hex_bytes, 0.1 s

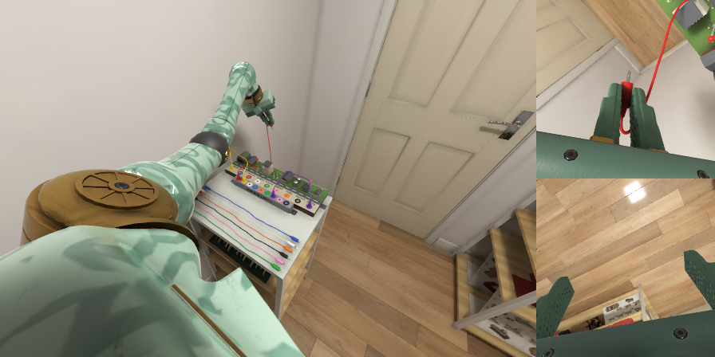R 449 201 -227, 0 100 0, -64 0 77, 110. L 6 351 729, 42 86 30, -91 40 14, 10. Base. Head 50 42. Camera 621, 0 67 74, 100 0 0

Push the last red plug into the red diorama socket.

8008008008008008000008BB8D786C79C745894FFC800800800800800
